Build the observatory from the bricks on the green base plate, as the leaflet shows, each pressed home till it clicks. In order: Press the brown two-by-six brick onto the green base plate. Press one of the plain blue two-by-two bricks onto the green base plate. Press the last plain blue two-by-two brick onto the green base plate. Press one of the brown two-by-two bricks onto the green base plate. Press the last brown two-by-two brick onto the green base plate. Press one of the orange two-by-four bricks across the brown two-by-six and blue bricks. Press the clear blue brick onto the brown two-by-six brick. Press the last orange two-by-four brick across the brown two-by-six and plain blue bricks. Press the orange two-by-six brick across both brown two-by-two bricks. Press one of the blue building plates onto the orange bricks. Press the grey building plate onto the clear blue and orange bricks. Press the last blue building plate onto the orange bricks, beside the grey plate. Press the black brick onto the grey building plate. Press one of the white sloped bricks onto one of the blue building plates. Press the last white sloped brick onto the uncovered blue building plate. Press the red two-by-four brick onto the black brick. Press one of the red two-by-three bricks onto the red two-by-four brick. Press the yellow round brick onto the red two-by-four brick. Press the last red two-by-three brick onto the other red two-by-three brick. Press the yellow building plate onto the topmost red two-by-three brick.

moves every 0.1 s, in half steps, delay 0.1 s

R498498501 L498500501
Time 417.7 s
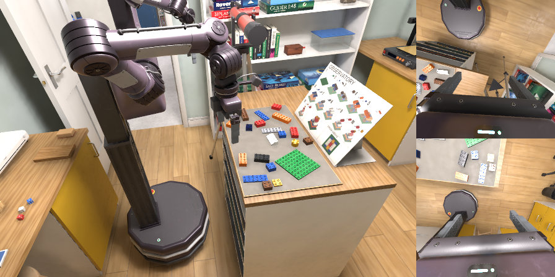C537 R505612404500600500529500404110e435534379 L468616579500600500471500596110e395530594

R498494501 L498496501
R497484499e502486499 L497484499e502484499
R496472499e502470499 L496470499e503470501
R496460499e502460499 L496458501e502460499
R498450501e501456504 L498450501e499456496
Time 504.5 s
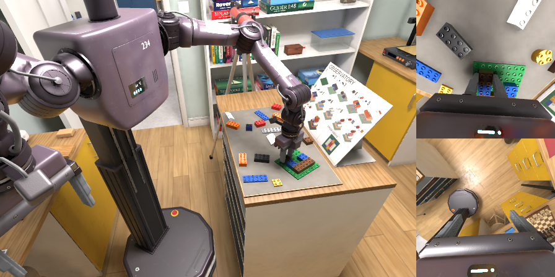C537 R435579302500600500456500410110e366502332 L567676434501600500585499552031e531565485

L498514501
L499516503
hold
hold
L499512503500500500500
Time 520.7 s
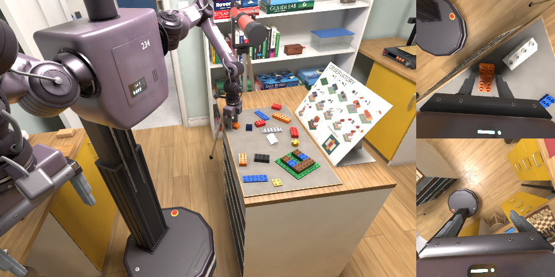C537 R435579302500600500456500410110e366502332 L518679505500600500557500583048e486551540

L497500499500500500469
hold
hold
L498498501
hold
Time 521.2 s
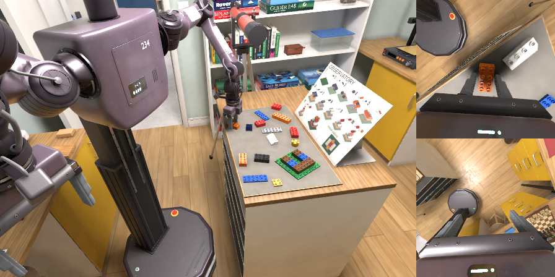C537 R435579302500600500456500410110e366502332 L518679505500600500556500583031e487551540

hold
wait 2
L498496501
L500492500
L503476495500502500500
L510460484500506500500
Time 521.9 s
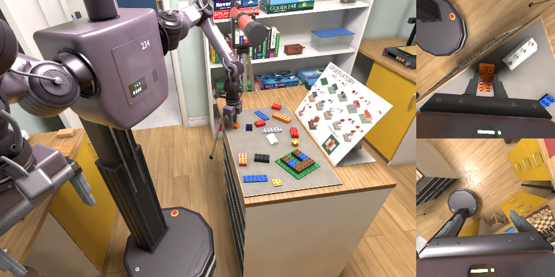C537 R435579302500600500456500410110e366502332 L518678505500600500557500582031e485550540

L523456461500508500500
L538460437500510500500
L552474422500512500500
L558488413500512500500
L559494411500512500500
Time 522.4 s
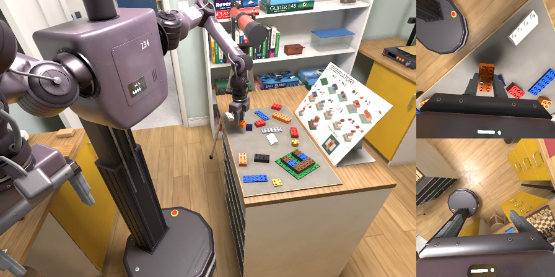C537 R435579302500600500456500410110e366501332 L528669490500600500564500577031e495554535

L557494412500512500500
L557496412500512500500
L556496410499514498500e573520429
L556496410499514498500e570512424
L559496411500512500500
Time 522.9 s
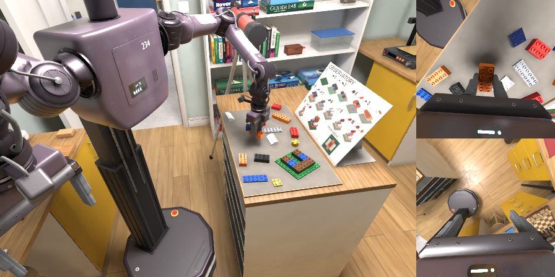C537 R435579302500600500456500410110e366502332 L545668465500600500573500568031e516560518

L557496412500512500500
L557496412499512498500
L560496413499512498500
L558496413500512500500
L555498417500512500500e532504394
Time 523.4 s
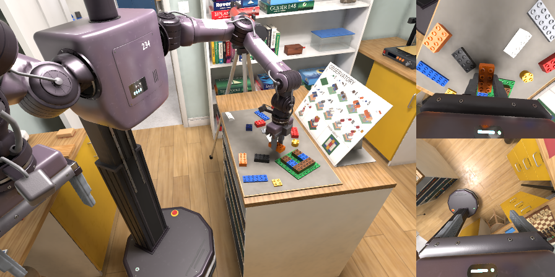C537 R435579302500600500456500410110e366502332 L562667440500600500581500559031e529564493

L550504422499512498500
L538514443499508498500
L520520466499506498500
L508514487
hold
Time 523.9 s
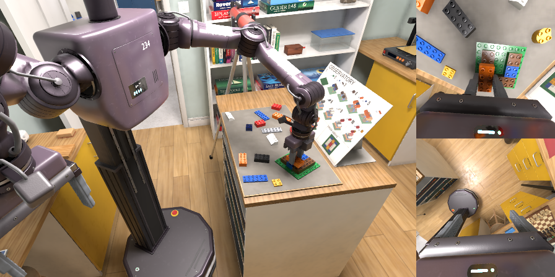C537 R435579302500600500456500410110e365502332 L573671424500600500585500552031e532566475

hold
hold
hold
hold
hold
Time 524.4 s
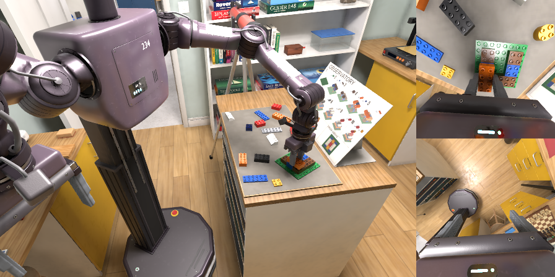C537 R435579302500600500456500410110e365502332 L573671424500600500585500552031e532566475

L499498504
hold
hold
hold
hold
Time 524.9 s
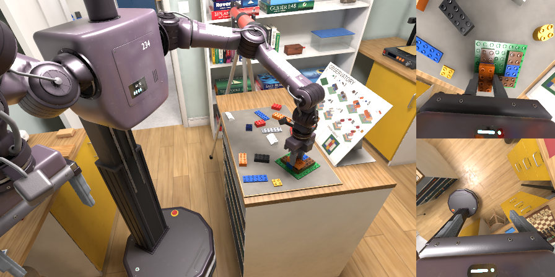C537 R435579302500600500456500410110e365502332 L573671424500600500585500552031e532566476

hold
L498500501
hold
hold
L499498503
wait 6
L500502500
L500506500
L498508501
hold
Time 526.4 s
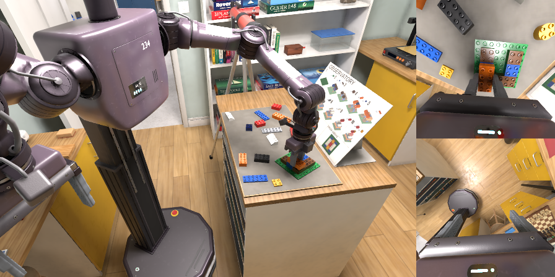C537 R435579302500600500456500410110e365502332 L573672424500600500585500552031e532567474

L500502500500500500500
hold
L501502502
L499500504
L499500503
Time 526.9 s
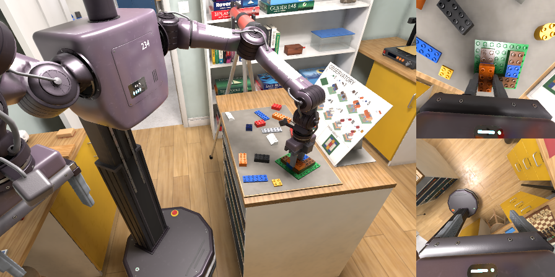C537 R435579302500600500456500410110e366502332 L573672424500600500585500552031e532567474

L496502501
hold
L498502501
L499510503
L499516503
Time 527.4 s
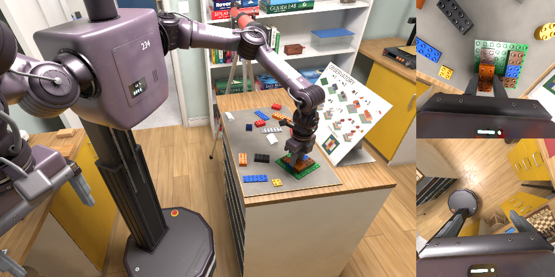C537 R435579302500600500456500410110e366502332 L573672424500600500585500552031e532567474

L499522503
L499526503
hold
hold
hold
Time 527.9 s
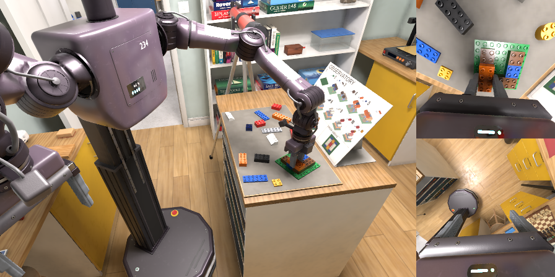C537 R434579302500600500456500410110e366502332 L573673424500600500585500552031e532568473

hold
hold
L499510503
L499502503500500500510
L498500501
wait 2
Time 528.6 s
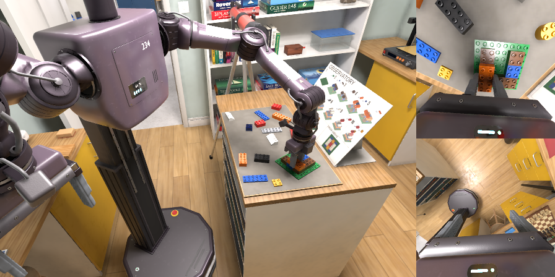C537 R435579302500600500456500410110e366502332 L574673424500600500585500552031e532568474

hold
L499498503
L499494503
L499478503
L496464506500502500507
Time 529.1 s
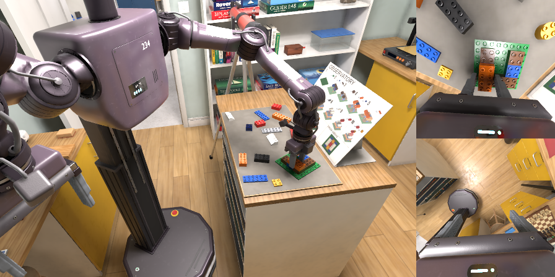C537 R435579302500600500456500410110e365502332 L574671424500600500585500552041e532567475

L487464525500508500500
L475474551500514500500
L464488575498520501500
L457500592498524501500e481482589
L452508598500526500500
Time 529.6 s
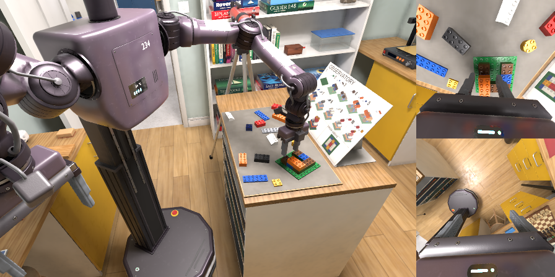C537 R435579302500600500456500410110e365502332 L566666439500600500592500539048e529561493

L452508598500526500500
L452508598501526502500
L452508596501526502500
L452510596500526500500
L452510598500526500500
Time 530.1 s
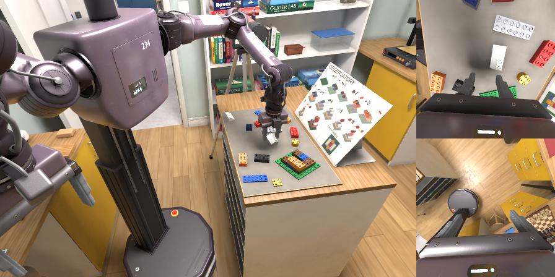C537 R435579302500600500456500410110e366502332 L553669466500600500599500514048e517558517

L452508598500526500500
L452508596500526500500
L455506593500526500500
L459506585500524500500
L466506568500518500500
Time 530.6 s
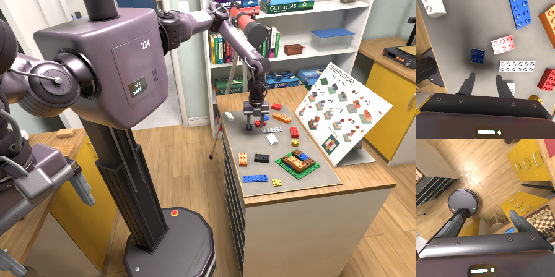C537 R435579303500600500456500410110e366502332 L541671492500600500599500490048e499555533

L475504546500512500500
L487502523
L496500508500502500500
L498498501
hold
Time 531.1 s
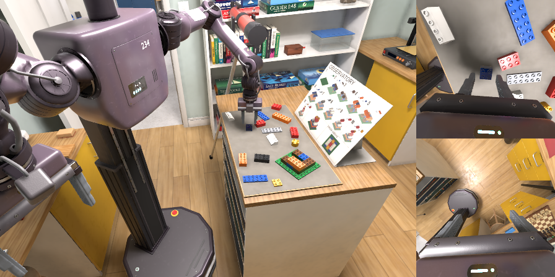C537 R435579302500600500456500410110e366501332 L537672498500600500599500484048e495554536

hold
hold
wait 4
L499498498
hold
hold
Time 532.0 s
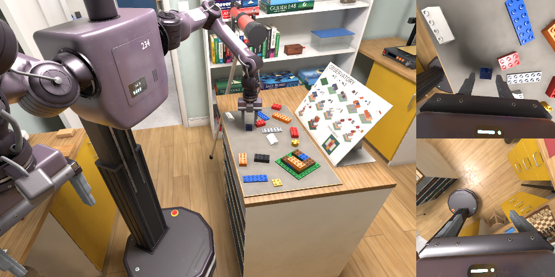C537 R435579302500600500456500410110e366501332 L537671498500600500599500484048e495554536

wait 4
L498508501
L500518500
L500524500
L498528501
L496524501
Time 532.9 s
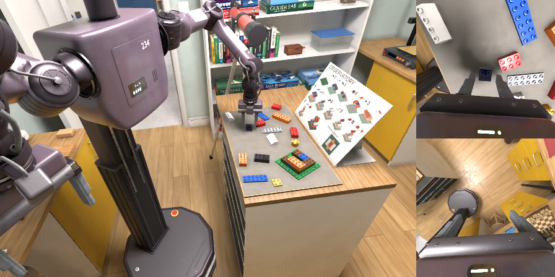C537 R435579302500600500456500410110e366501332 L538676498500600500599500484048e498555534

L498516501
L498508501
hold
hold
L497498499502500499469
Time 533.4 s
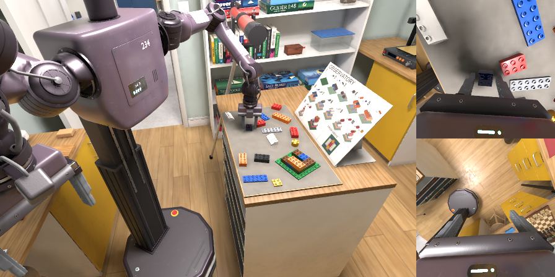C537 R435579302500600500456500410110e366502332 L538679498500600500599500484048e499556533

hold
hold
hold
hold
hold
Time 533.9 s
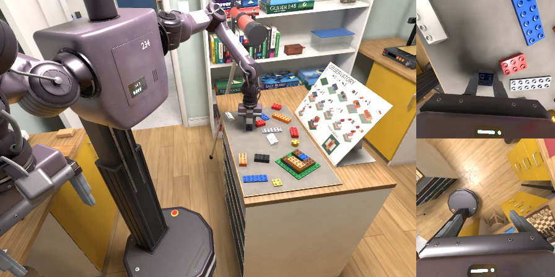C537 R435579302500600500456500410110e366502332 L538679498500600500599500484031e499556533

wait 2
L498484501
L501470497
L513464477500508500500
L526468451500518500500
L543474427500526500500e553506463
